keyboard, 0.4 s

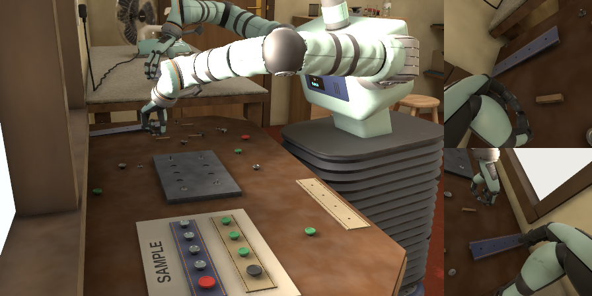R -176 242 1337, 0 100 0, -64 0 -77, 81, tips 13 -10 103, 18 89 104, 3 90 105. L -179 368 1115, 0 100 0, 82 0 -57, 2, tips 15 -28 90, 16 -49 92, 5 -37 56. Base. Camera 406, 0 34 94, 100 0 0

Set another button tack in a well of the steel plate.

L> d24 r15 s71 x2 middle 0 -1 -1
